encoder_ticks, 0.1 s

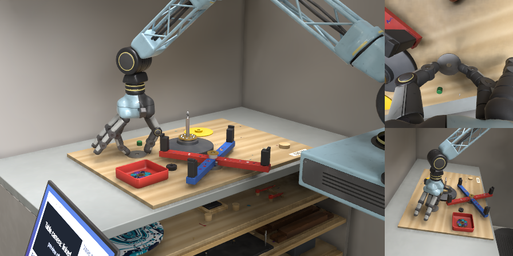R joints -18 49 7 83 -7 49 -44, 780 294 37, 0 0 -100, 34 94 0, 43, tips 0 -34 176, 30 125 157, 0 32 178, -30 125 157. Torso joints 534. Camera -523 1038 559, 77 -57 -29, -59 -81 0
1844,2608,2123,2989,1973,2601,1552,43,0,-34,176,30,125,157,0,32,178,-30,125,157,534

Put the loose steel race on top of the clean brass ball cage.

1844,2609,2123,2989,1973,2601,1553,36,0,-30,176,30,125,157,0,28,178,-30,125,157,534
